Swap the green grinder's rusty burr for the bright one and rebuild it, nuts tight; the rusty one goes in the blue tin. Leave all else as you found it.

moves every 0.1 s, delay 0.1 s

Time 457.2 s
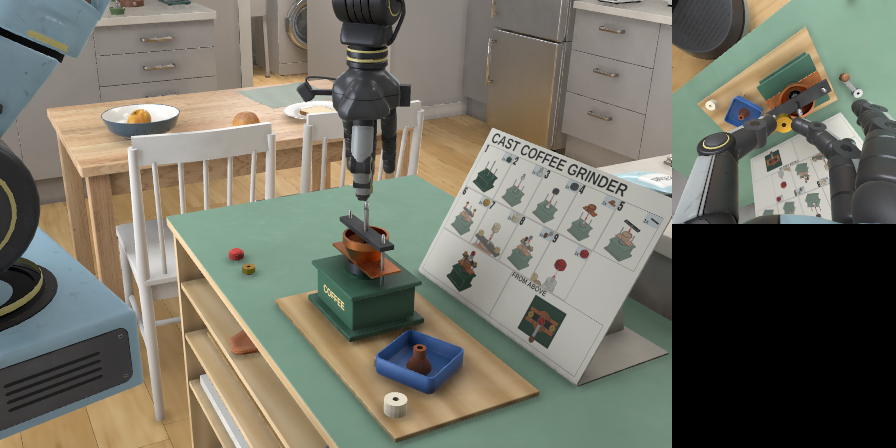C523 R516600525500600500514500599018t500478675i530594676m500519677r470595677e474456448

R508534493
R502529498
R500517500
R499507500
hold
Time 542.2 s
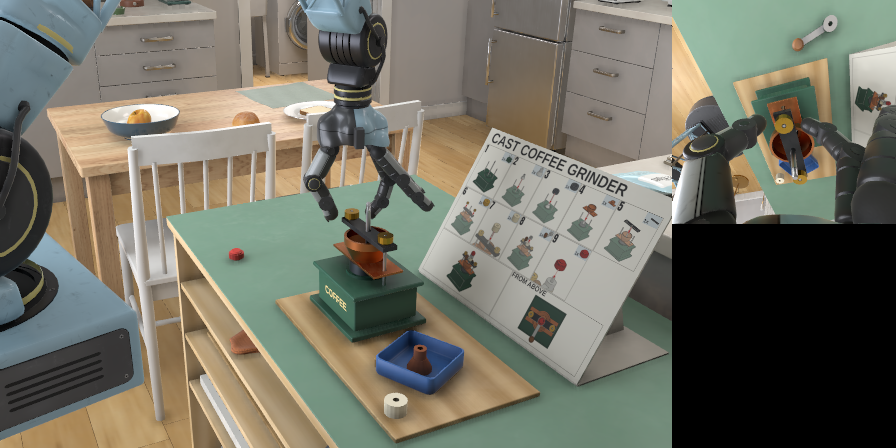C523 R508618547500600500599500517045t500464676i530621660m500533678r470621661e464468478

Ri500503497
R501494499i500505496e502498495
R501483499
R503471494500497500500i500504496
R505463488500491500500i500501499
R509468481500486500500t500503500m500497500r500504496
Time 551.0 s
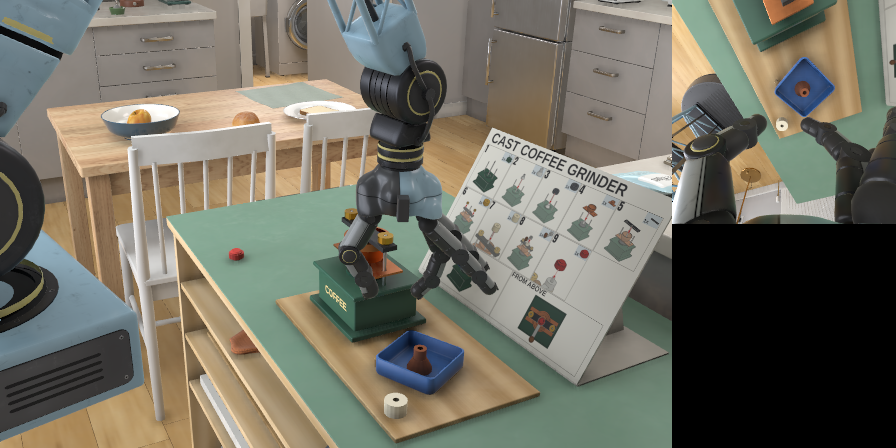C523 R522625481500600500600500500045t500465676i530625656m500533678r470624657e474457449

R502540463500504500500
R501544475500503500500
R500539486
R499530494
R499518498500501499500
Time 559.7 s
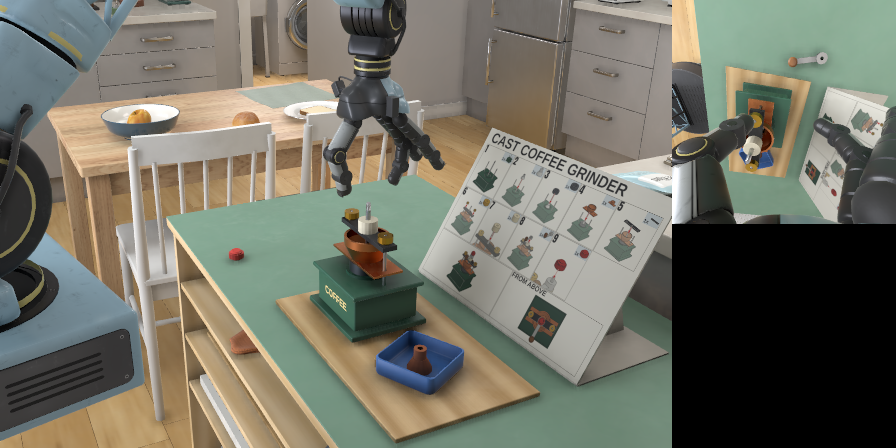C523 R516610562500600499582500557086t500444675i530624657m500554678r470624657e470475482

R503521541501494500500t500487500m500512500
R502528535501495499500
R501535528501496499500m500505500
R500541519501497500500
R501545509
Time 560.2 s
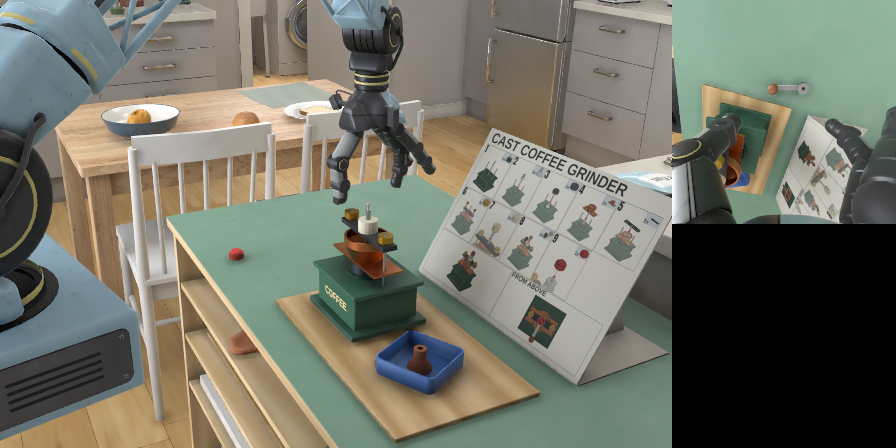C523 R517623580500600499576500565113t500431676i530625657m500567678r470624657e474493495

R501545503
R500543500501500499500
R500537499
R500528499
R501517500
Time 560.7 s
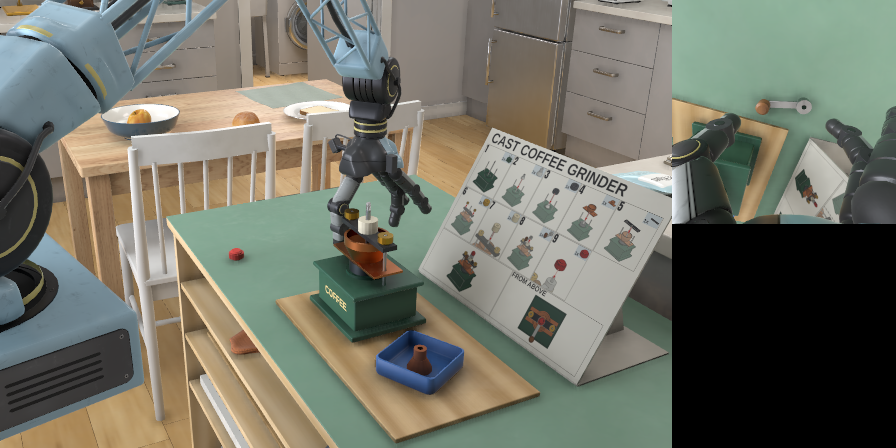C523 R517644582500600499575500566114t500430676i530625657m500568678r470624657e477505501

hold
R500501500
hold
hold
R500507500500499500500
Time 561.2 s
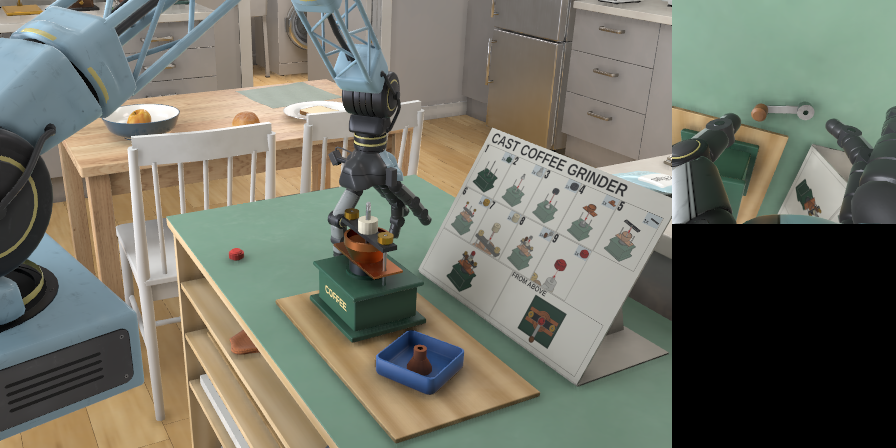C523 R517647582500600500576500566114t500430676i530625657m500568678r470624657e477506501

R501515500500497500500t500506500m500498500
R501520500t500509500m500495500
R501519500500498500500
R500516499t500503500m500495500
R499514499t500495500m500495500
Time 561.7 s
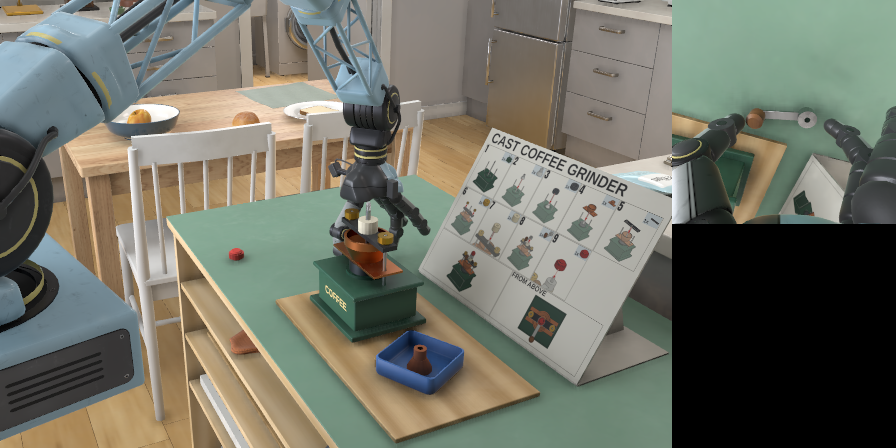C523 R518654582500600500573500568103t500437675i530625657m500564678r470624657e479511503

R500509500m500495500
Rm500495500
Rt500505500i500499501m500494500r500499501
Rt500512501i500494505m500486500r500495504
Rt500518500i500493506m500477499r500493506
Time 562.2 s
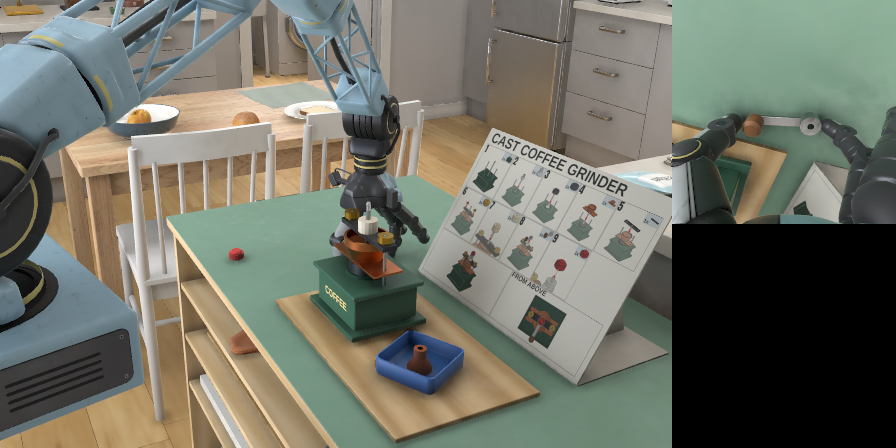C523 R518657582500600500573500568101t500434676i530624657m500558678r470624657e479513504

Rt500517500i500493506m500476498r500492506
Rt500517500i500492506m500475498r500492506
Ri500492506r500492506
Ri500492506r500492505
R500495499i500492505r500492505
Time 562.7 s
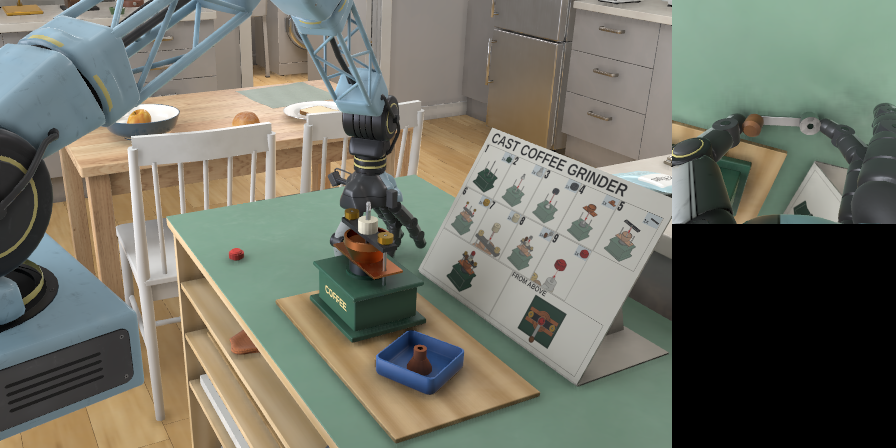C523 R517657582500600500573500568095t500438676i530613667m500557678r470613666e479513504

R500485499i500492505r500492505
R500471500r500492504e500481490
R500458501i500494503r500492504
R501450500r500493504
R500446500i500495502
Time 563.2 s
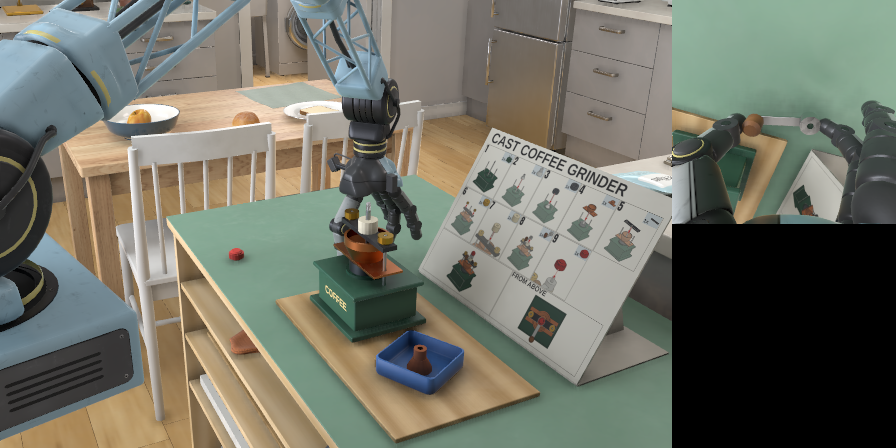C523 R517645582500600500573500568095t500438676i530602673m500556678r470601673e478503499

R499445495i500495502r500496503
R498446489500502501500i500495502r500496502
R497450480500504501500
R494456470499505500500
R492464460499506500500
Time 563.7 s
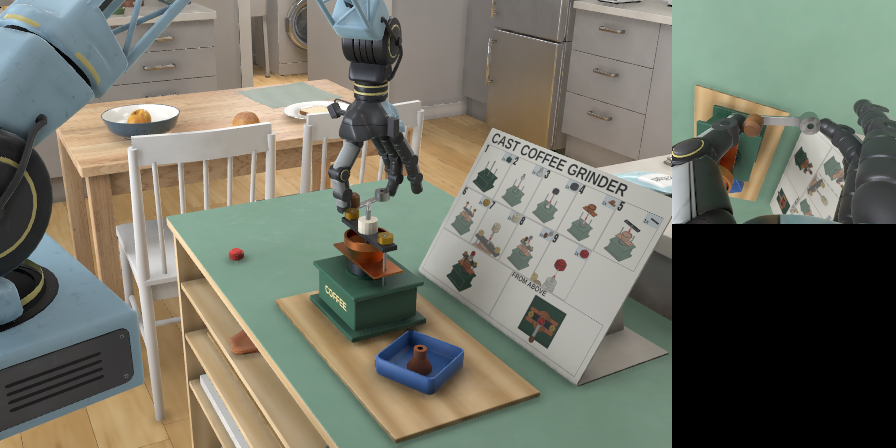C523 R516619576500600501576499566095t500438676i530596676m500557678r470595676e473483488

R490471454499507500500
R491476450499508501500
R490479450499508501500
R490479449499508501500
R490479449499508501500
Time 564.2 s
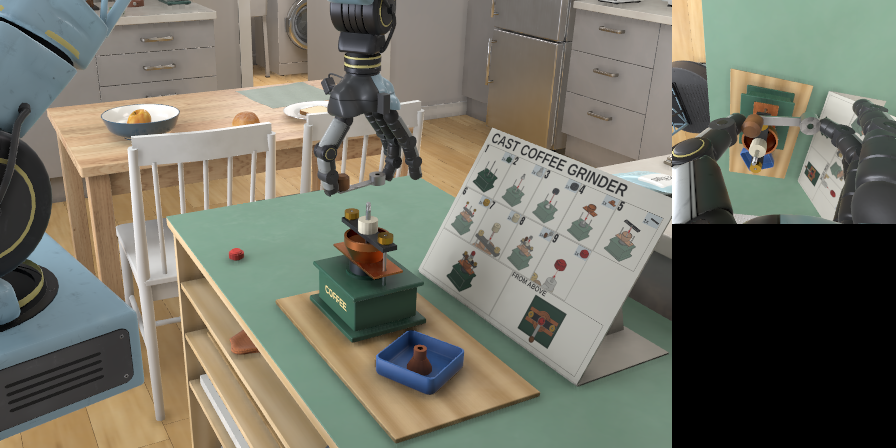C523 R511606553500600501583499556095t500438676i530596676m500556678r470595676e465464471

R491482451499508501500
R491488456499507500500
R493498466499505500500
R496508480
R500512492499501501500
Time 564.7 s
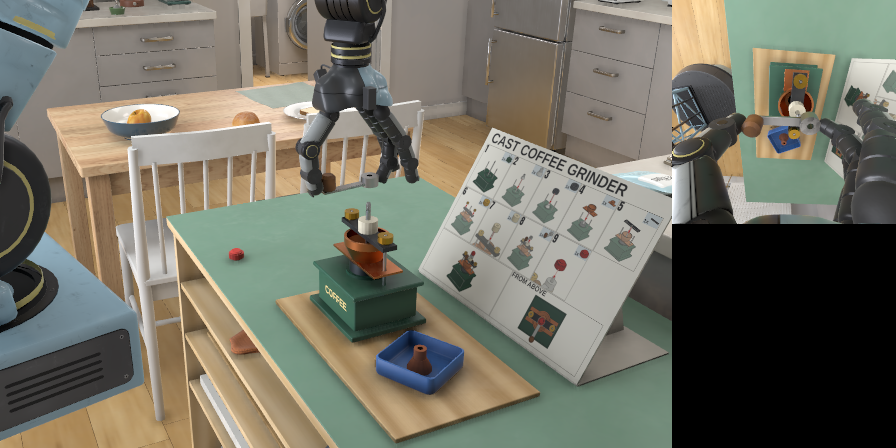C523 R507600531501600501589499546095t500438676i530596676m500556678r470595676e459454460

hold
R500501500
hold
hold
hold
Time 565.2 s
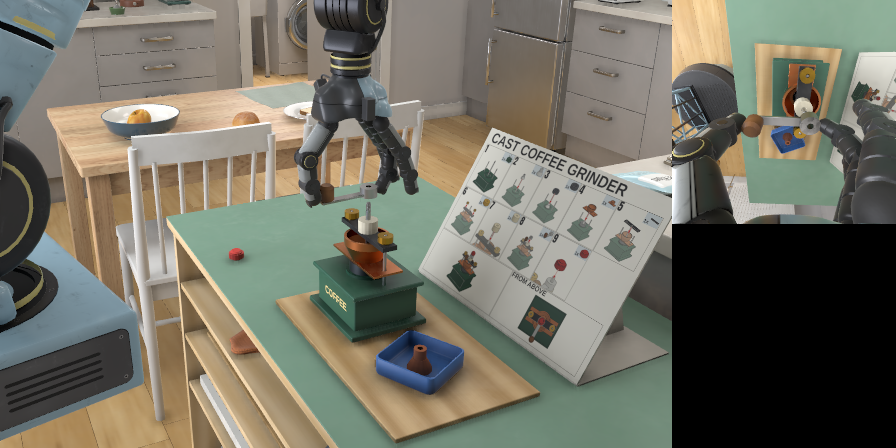C523 R507603530500600500589500545095t500438676i530596676m500556678r470595676e460455460

R500502500498501501500
R499503500496502501500
R499505501
R499505500
R500505499499500500500
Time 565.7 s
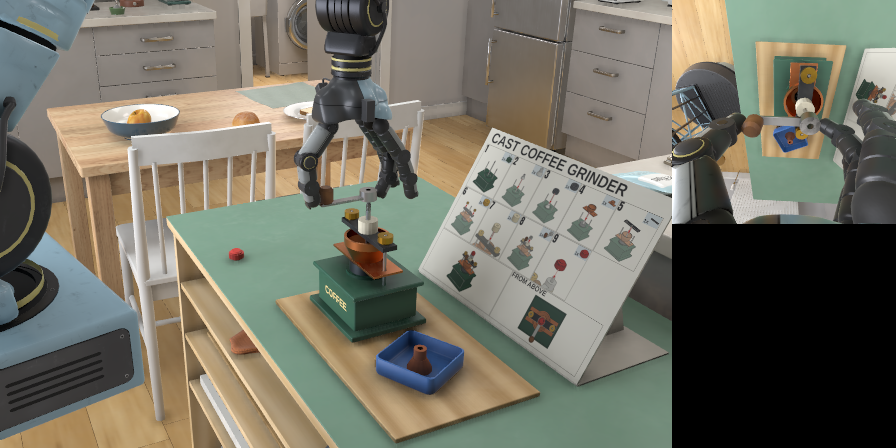C523 R506604530499600496590503544095t500438676i530596676m500556678r470595676e460457463

R500505500
R500505501
R500505500
R500505499
R500505499
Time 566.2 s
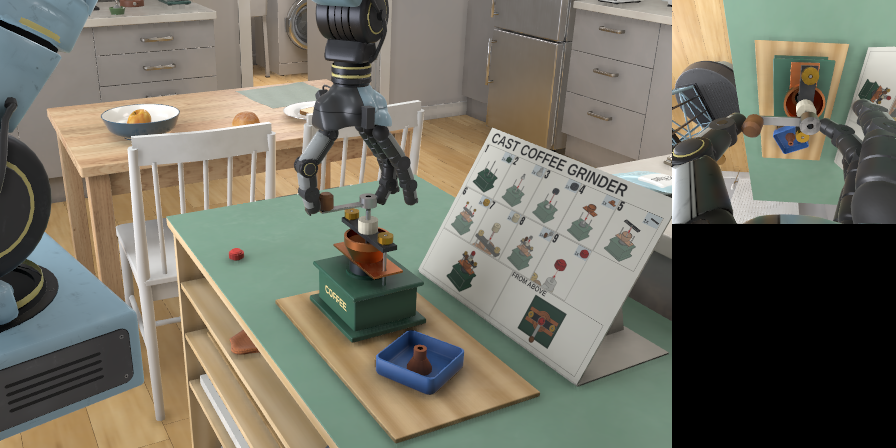C523 R507607530499600495590503543095t500438676i530596676m500556678r470595676e461458465

R499505500
R500505500
R500506500
R500506499
R500506499
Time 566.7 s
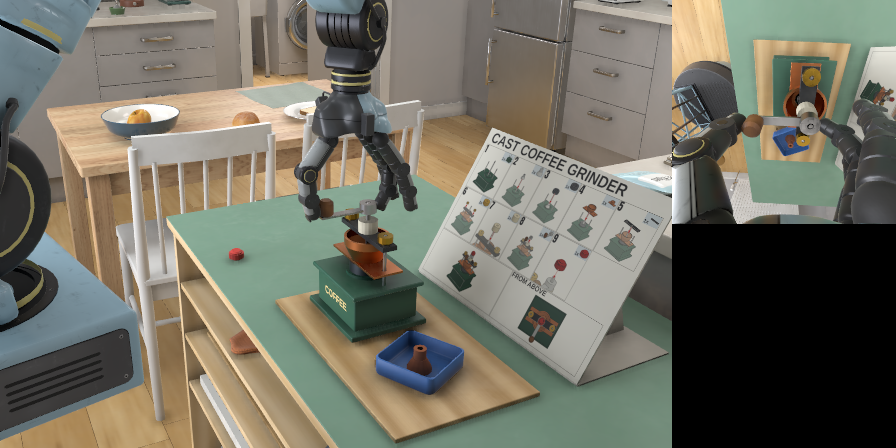C523 R507610530499600495590503544095t500438676i530596676m500557678r470595676e462459466

R500504500
R499504500
R500505500
hold
hold
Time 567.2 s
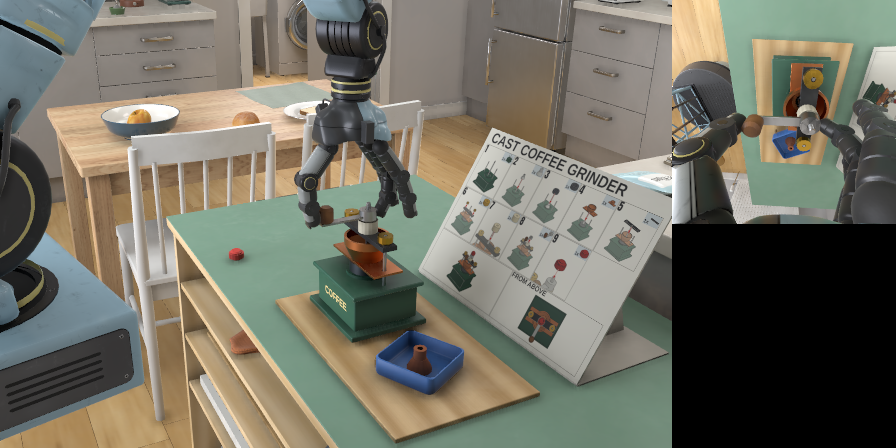C523 R507612530499600495590503544095t500438676i530596676m500556678r470595676e463460467

hold
Rt500512500m500481499
Rt500504500m500494500
Rt500499500m500501500
hold
Rt500499500
Rt500499500m500501500
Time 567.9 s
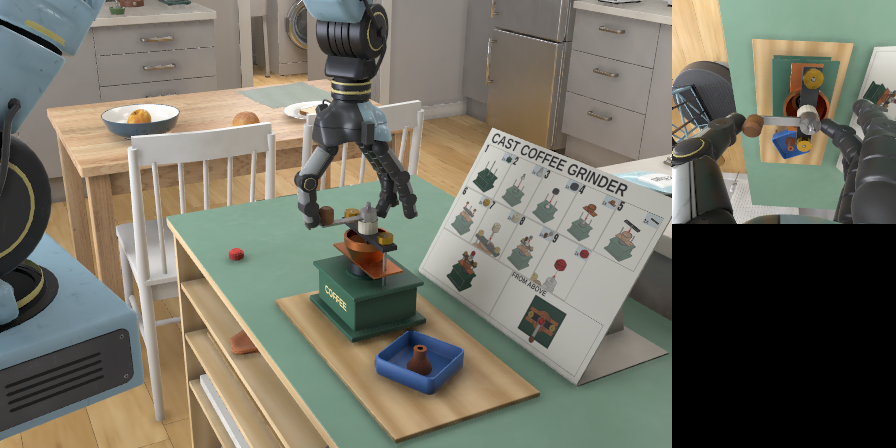C523 R507612530499600495590503544099t500437676i530596676m500559678r470595676e463460467

Rt500497501m500502500
Rt500489501i500510495m500509500r500510495
Rt500484500i500519489m500513500r500519489
Ri500520488m500512500r500520488
Rt500492499i500518488r500519487
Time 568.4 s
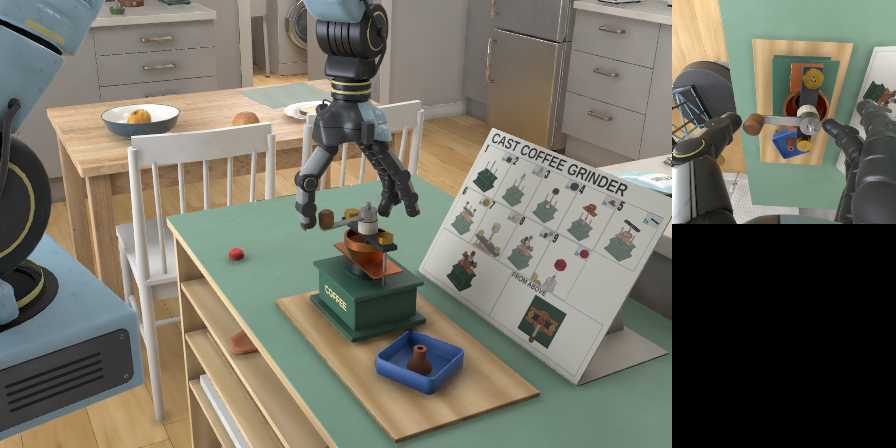C523 R507612530499600495590503544120t500425677i530607670m500568678r470607670e463460467

R499495500t500497499i500512491r500513490
R499485500t500500499i500508493
R497476503501498500500r500505496
R494473507501496500500t500502500i500503498r500503498
R489479513500493501500t500503500m500496500
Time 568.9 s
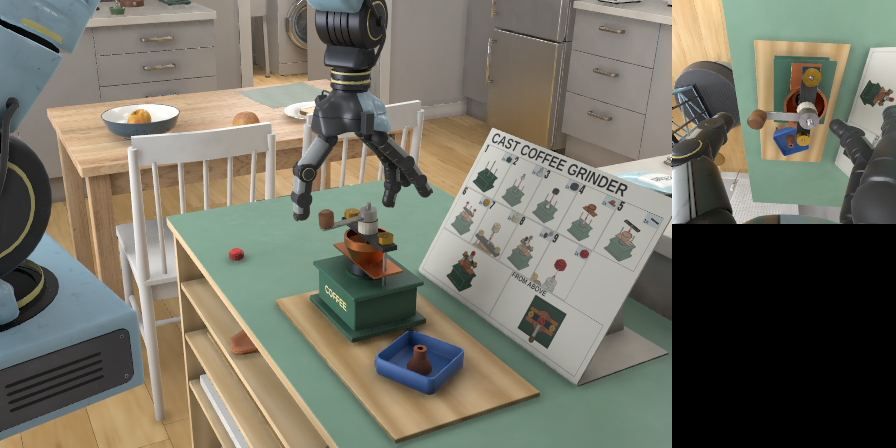C523 R506606531499600496589502545128t500421676i530623658m500573678r470623658e460457463

R484489518500491501500t500506500m500493500
R482500521500490501500t500509500m500490500
R481509521500490500500t500511500m500489500
R481514521501490500500t500510500m500488500
R481516520501490500500t500508500m500488500
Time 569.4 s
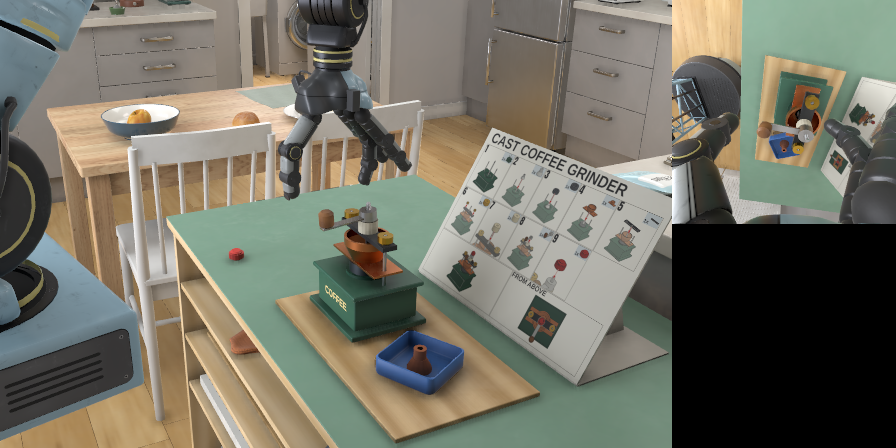C523 R497604540499600496581503559108t500431676i530624657m500562678r470625657e458459468

R483517519501490500500t500507500m500488500
R483517520501490500500t500507500m500488500
R482517520501490500500t500508500m500488500
R482517519501490500500t500509500m500488500
R482517519501490501500t500510500m500488500
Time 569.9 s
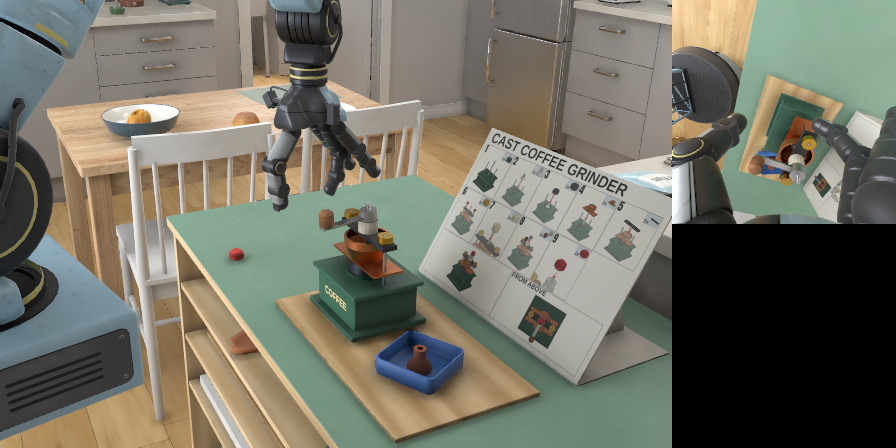C523 R489612551499600497569502572081t500441676i530624657m500544678r470625657e459464476

R482517520501490501500t500510500m500489500
R483517520501490500500t500510500m500495500
R482517519501491500500t500510500m500496500
R482517519501491500500t500511500
R482516520501490500500t500512500e502515516
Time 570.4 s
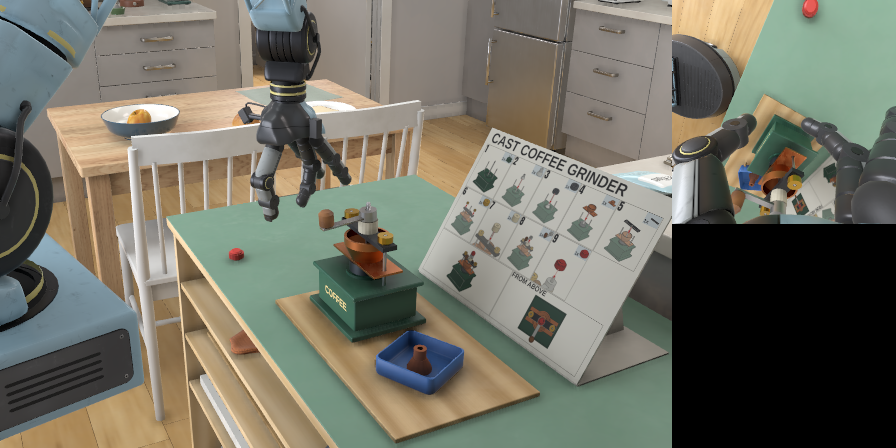C523 R480621561499600498556502583056t500454676i530624657m500533678r470625657e459471485

R482517519501490500500t500501500m500498500
R483517520501490500500t500505499i500498502m500490498r500497503
R482517519501490500500t500502500i500500499m500499500r500500499
R482517520501490500500t500505500m500502501
R482517519501490500500t500505500i500501499m500505501r500501499
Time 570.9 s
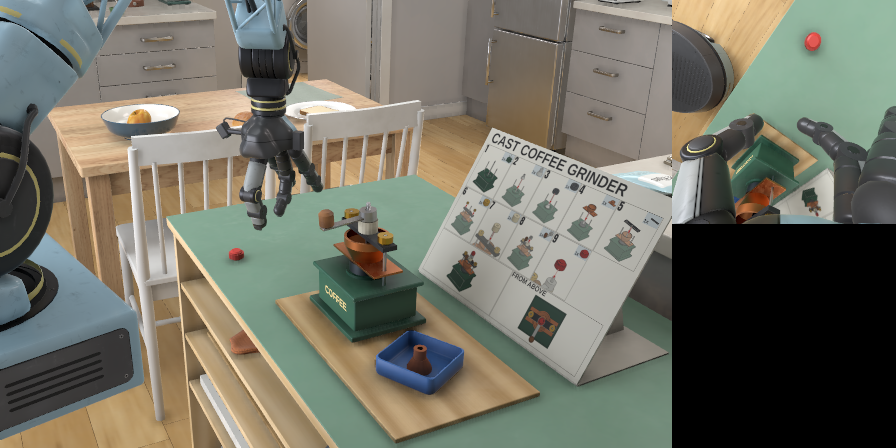C523 R471630571499600498540502592042t500462676i530623659m500527677r470623659e459479493

R483517519501490500500t500504499i500502498m500496499r500502498
R482516520501490500500t500502500i500505496m500501500r500505496
R482517520501490500500t500501500
R482517520501490500500
R482517519501491500500i500501499r500501499
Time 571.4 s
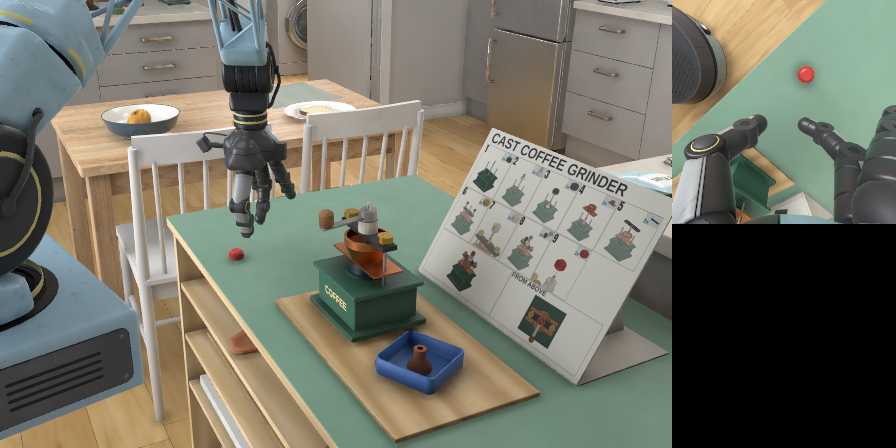C523 R462638581499600499523501597042t500466676i530624658m500530678r470624658e457489502

R483517519501491500500
R483517519501490499500
R485518517501491499500
R489517512501494500500
R494513506501497500500
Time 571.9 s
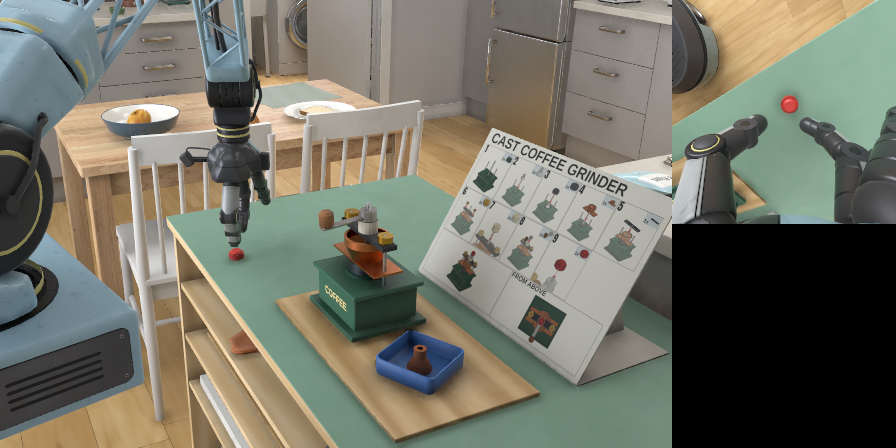C523 R453647591500600500507500600042t500466676i530625657m500531678r470625657e454498509

hold
R499501500
hold
hold
R501506500
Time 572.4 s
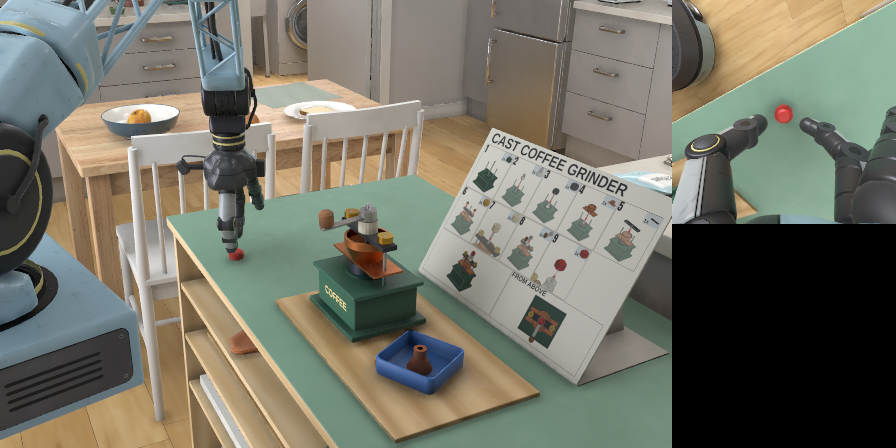C523 R452650592500600500506500600042t500466676i530625657m500531678r470625657e453499510

R501511500
R501515500
R500513500t500501500m500498500
R500512500t500505500m500495500
R500510500
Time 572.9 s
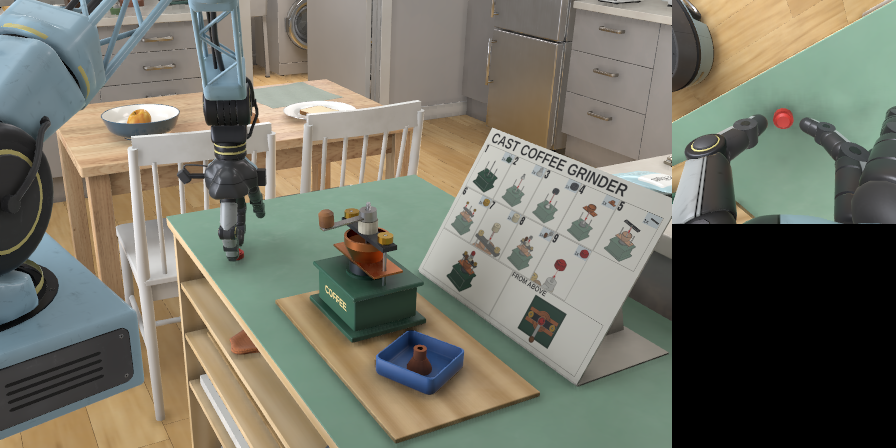C523 R453655592500600500506500600041t500466676i530625657m500531678r470625657e454504512

R500506500m500495500
Rt500505500m500495500
Rm500495500
Rt500505500m500495500
Rt500505500m500495500
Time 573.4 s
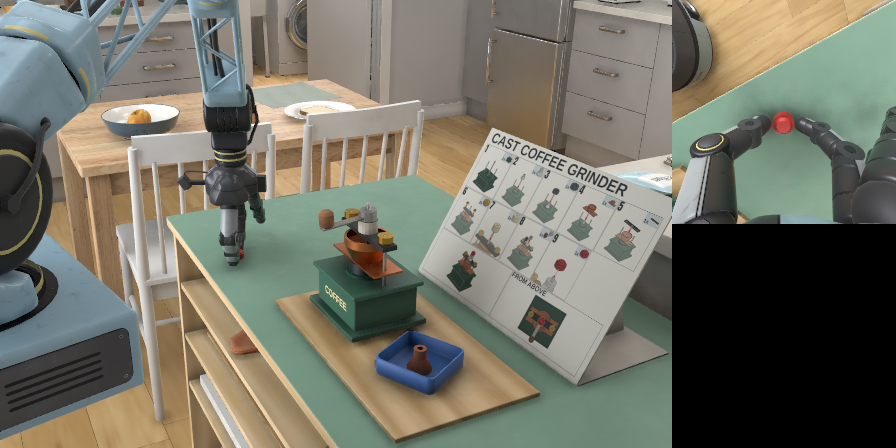C523 R453657592500600500506500600029t500472676i530625657m500524678r470625657e454505513

Rt500500501m500499500
Rt500504499i500498502m500493498r500498502
R500502500t500508497i500494505m500486495r500494505
Rt500511496i500493506m500482493r500493506
Ri500492506r500492506
Rt500512496i500492506m500483493r500492506
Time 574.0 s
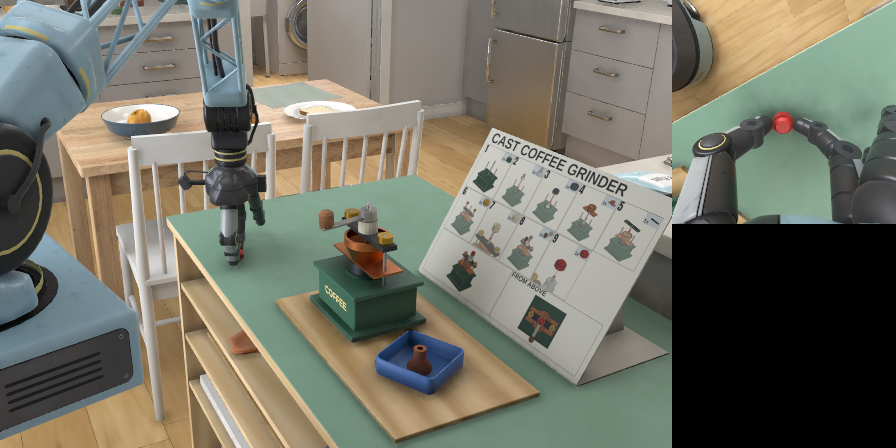C523 R453657592500600500506500600024t500474676i530619662m500521678r470619662e454505513

Ri500492506m500483494r500492506
Ri500492505r500492505
R501495500i500492505r500492505
R502484499500499500500i500492505r500492505
R507471494500496500500i500492505r500492505
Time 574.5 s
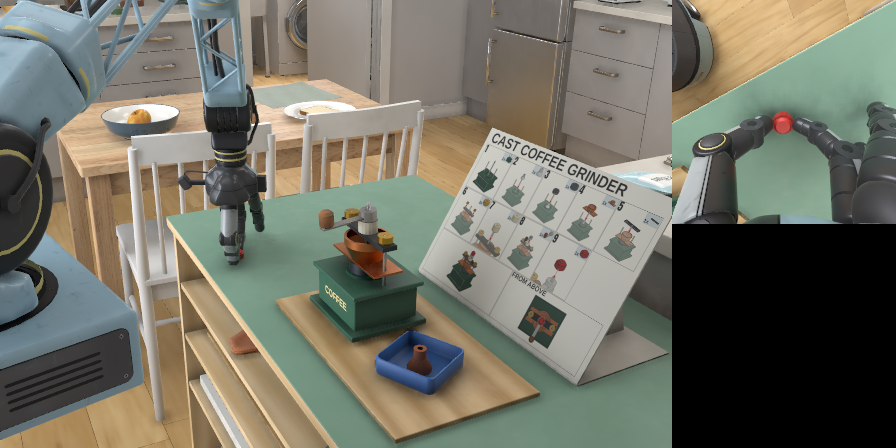C523 R453656592500600500506500600024t500474675i530607670m500521678r470607670e454503512

R514461486500492500500i500492504r500492505
R524460478500487500500
R531463472500483501500
R535467468500481501500i500496502r500499500
R536468467499480501500e531474463
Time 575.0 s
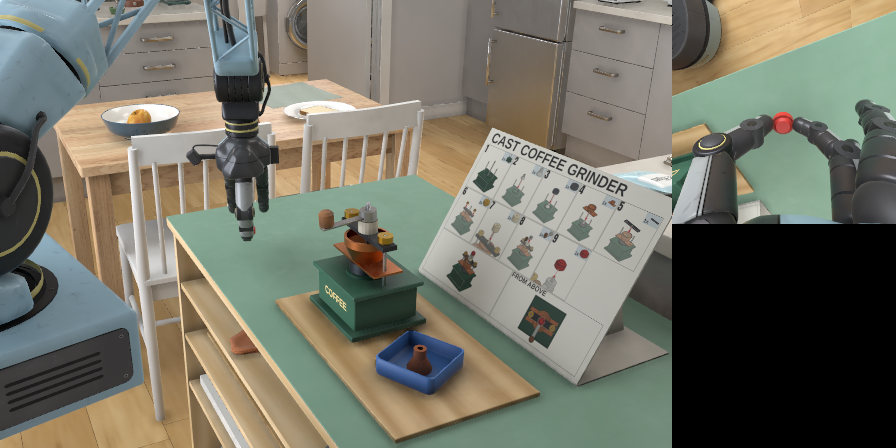C523 R463639582500600501485499599024t500474675i530598675m500521678r470599675e463487497

R536468467499480500500e529476462
R536469467499480500500r500498500
R536469466499480500500
R536468467499480500500r500497501
R536468468499480500500
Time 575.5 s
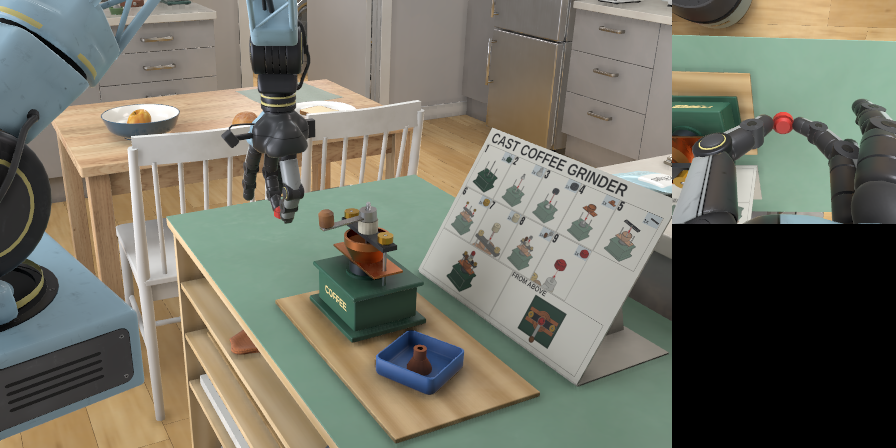C523 R481623565500600501451500587024t500474675i530595677m500521678r470596675e476475478

R536468467499480501500
R536468467499481501500
R537468467500481500500
R536469467500480500500
R536469467499480500500
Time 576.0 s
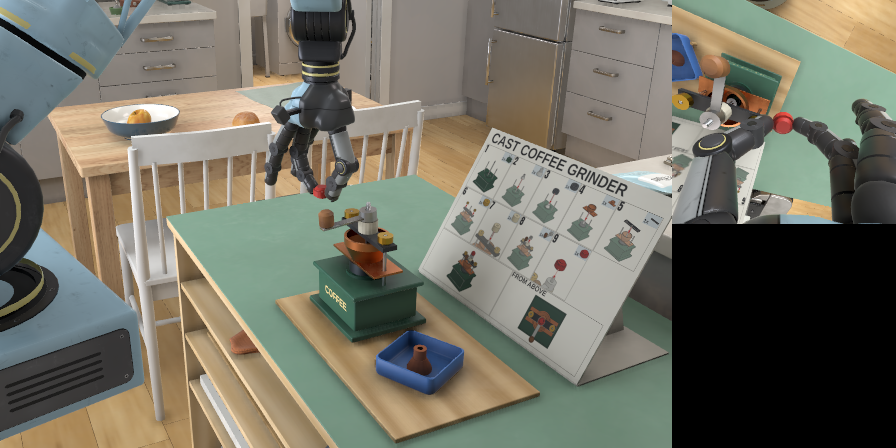C523 R499606548500600501424500565024t500474675i530595677m500521678r470595676e483466456

R535476469499482500500
R532488472499483500500
R523503479499487501500
R513514488499493500500
R504515496500498500500
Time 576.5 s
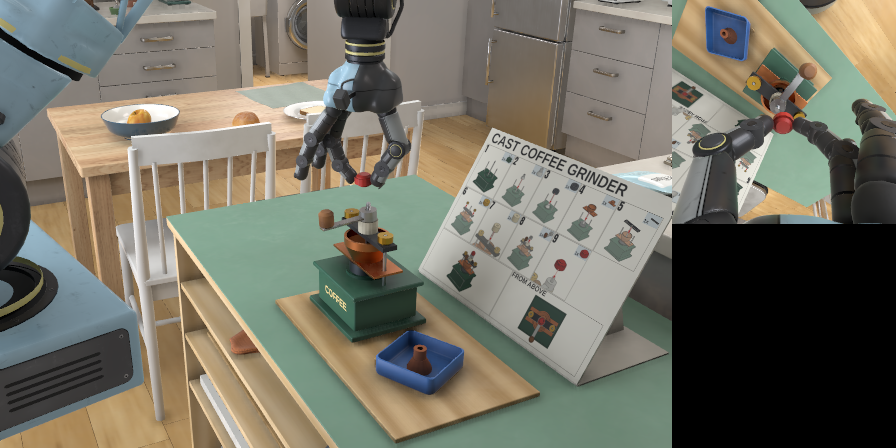C523 R514600535500600500409500541024t500474675i530595677m500521678r470595676e489465445

R499509500
hold
hold
hold
hold
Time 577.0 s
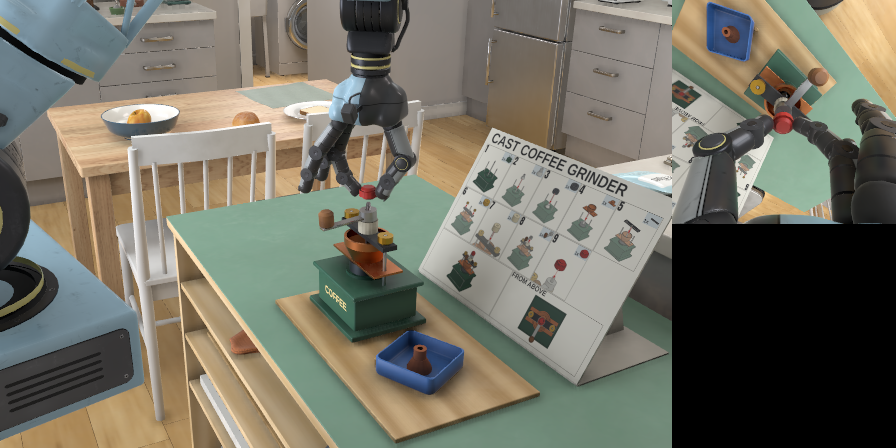C523 R514603534500600500408500540024t500474675i530595677m500521678r470595676e489465445

R501501500
R501503500
R500505499
R500505499
R500504499
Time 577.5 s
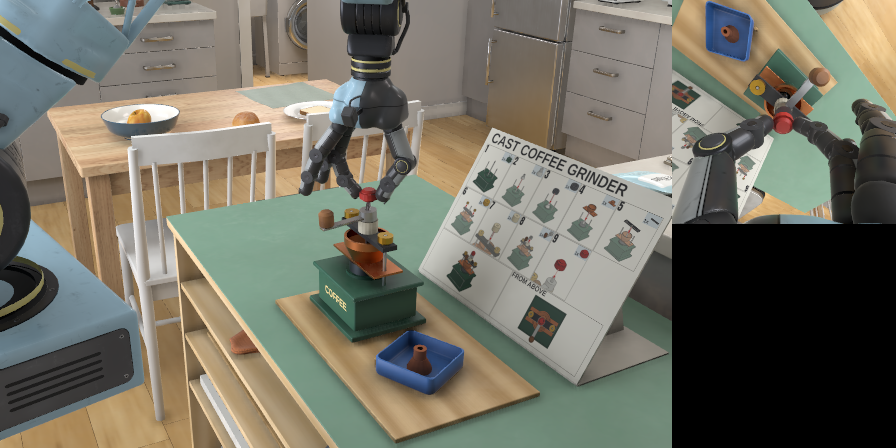C523 R514605534500600500409500540024t500474675i530595677m500521678r470595676e490466446

R500504500
R500505500
R500505500
R500505500
R500504500
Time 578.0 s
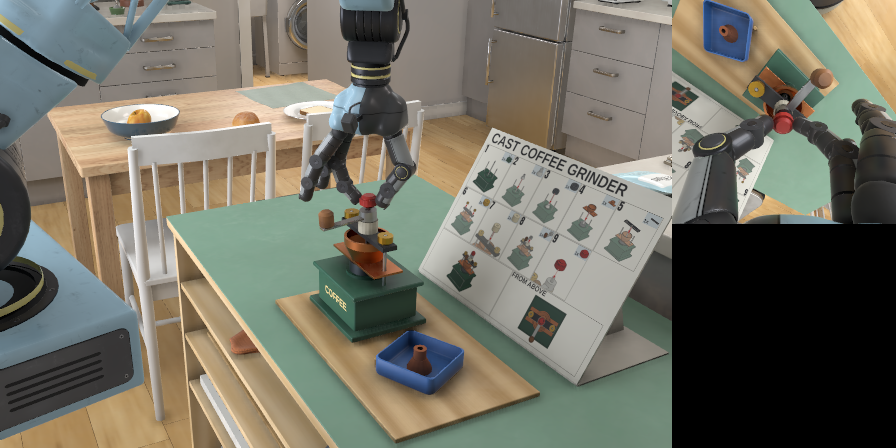C523 R514607534500600500409500540024t500474675i530595677m500521678r470595676e491467447

R500503500
hold
hold
R500501500500520500500e495498504
R500501500500541500500
R500501500499552500500
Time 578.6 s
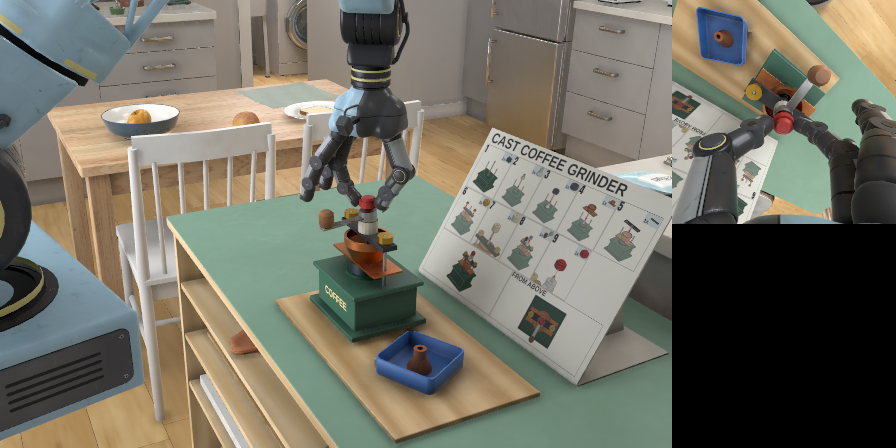C523 R514608534500600500422500563024t500475675i530595677m500521678r470595676e489466448

R500501500499553500500
R500501499500553500500
R500501499500553500500
R500501499500553500500
R500501499499553500500
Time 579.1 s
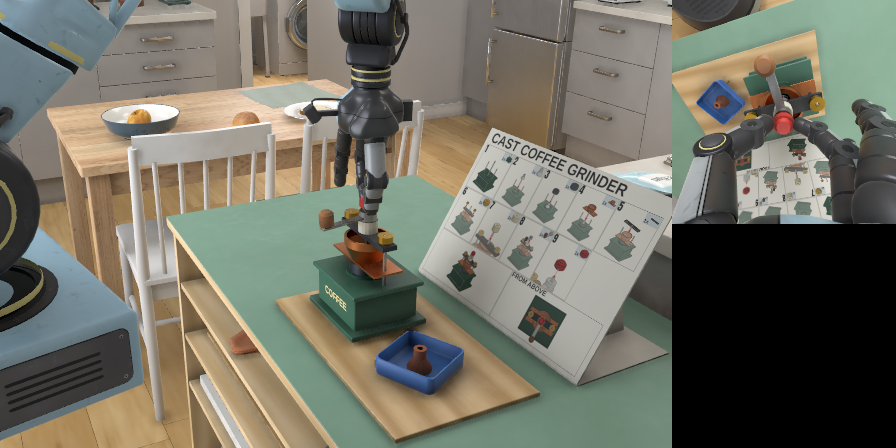C523 R514608534500600500503500600024t500475675i530595677m500521678r470595676e479463456

R500501499499552500500
R500501499499552500500
R499501499500553499500
R499501499500553499500e483497512
R499501499500553500500
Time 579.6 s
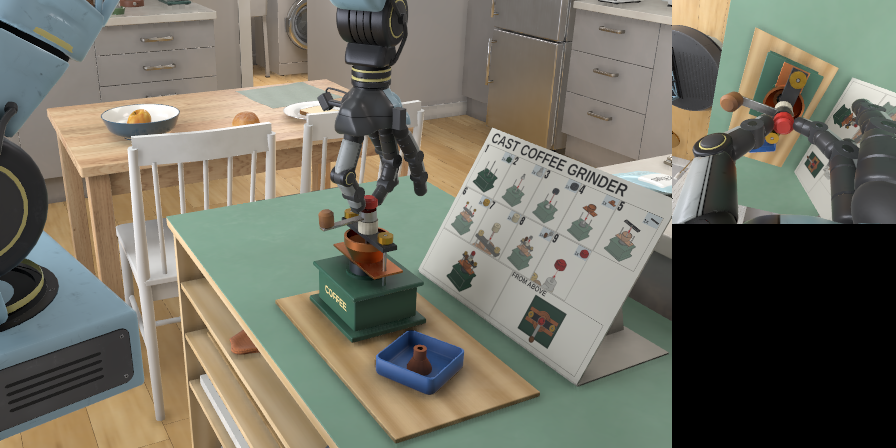C523 R514608535500600500581499559024t500475675i530595677m500522678r470595676e469461463

R500501499500553500500
R499501499499553500500
R499501499499552500500
R499501499500552500500
R499501499500552500500
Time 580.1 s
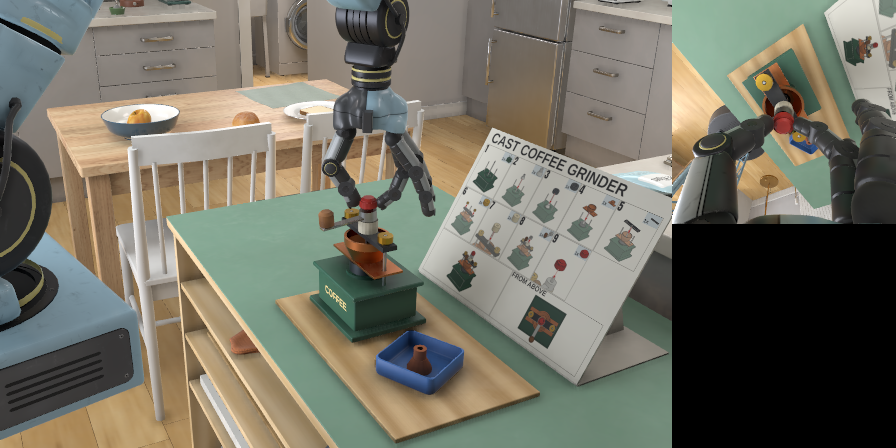C523 R515608534500600500596500471024t500475675i530595677m500522678r470595676e460460469

R499501499500553500500
R499501499500553500500
R499501499500553499500
R499501500500552500500
R499501500500552500500
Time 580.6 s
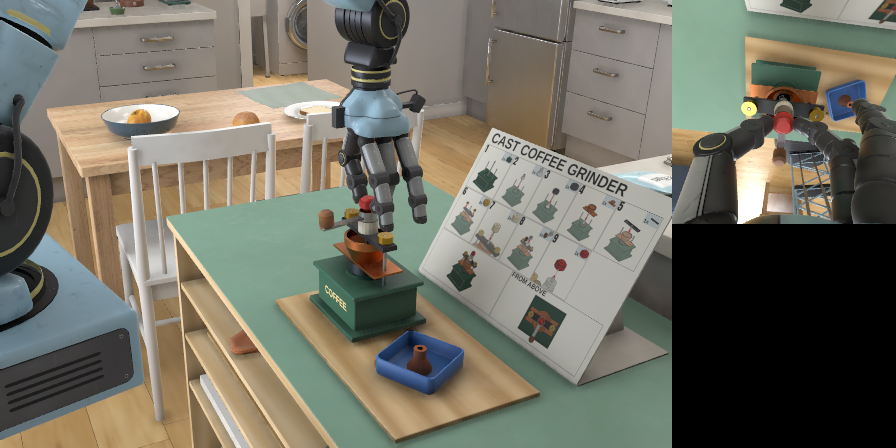C523 R514608534500600500535500406024t500475675i530595677m500522678r470595676e451461476

R499501500500552500500
R499500500500552500500e483505514
R500501500500552500500t500510497
R500501500500540500500t500505499m500492498
R500500500499520499500t500499500m500500501
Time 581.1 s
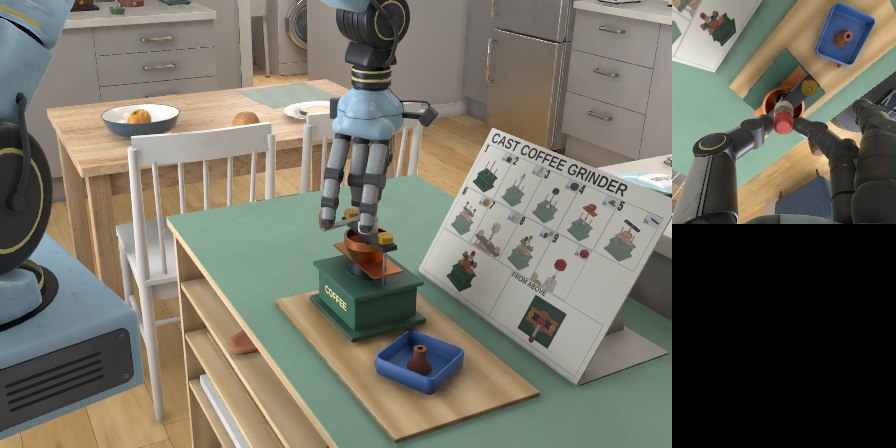C523 R514608534500600500452500413024t500475675i530595677m500522678r470595676e443464483

Rm500501500
R500501500500500500500
Rt500499500m500500499
Rt500498500m500501500
Rt500496500m500504500
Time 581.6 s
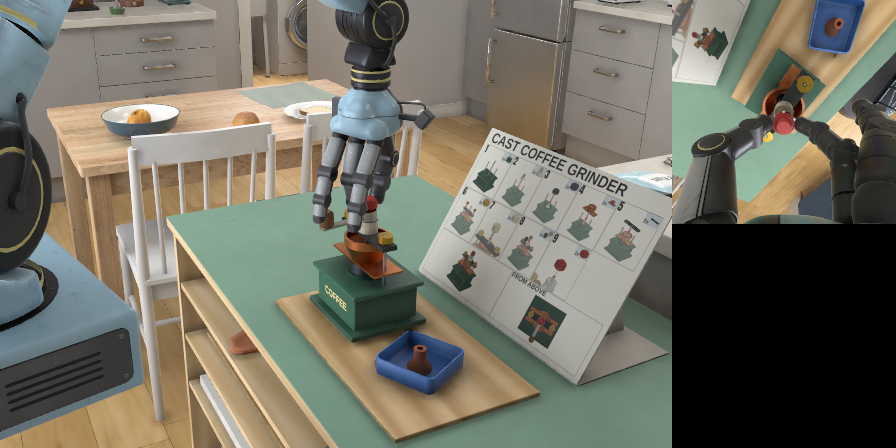C523 R514608534500600500448500415029t500472676i530595677m500524678r470595676e442464484

Rt500496500
R500500500500487500500t500498500i500504498r500504498
R500500500500468500500i500516491m500502500r500515492
R500500499500454500500i500520488r500520489
R501499499500449500500i500520487r500520488
R500499500500449501500i500515489r500515489
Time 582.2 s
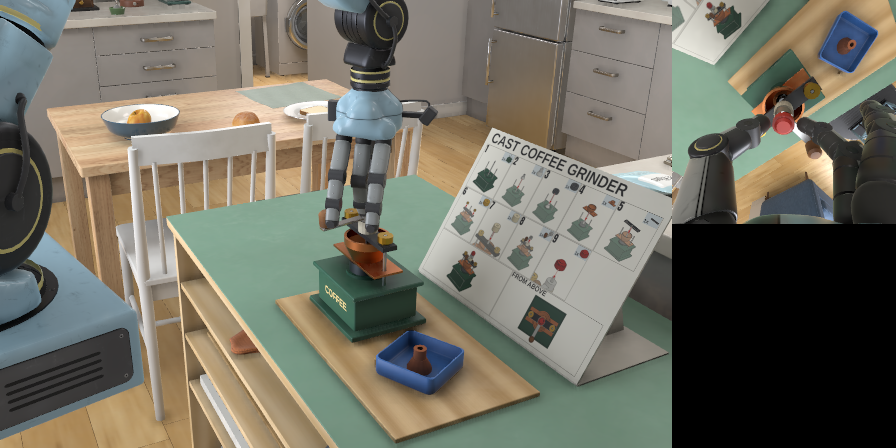C523 R514608534500600500491500400035t500469676i530610668m500528678r470610668e448462480

R500500500500449501500i500511492r500510492
R500500500500449500500r500507494
R500500500500449500500i500504497
R500499500500449500500
R501500500500449501500
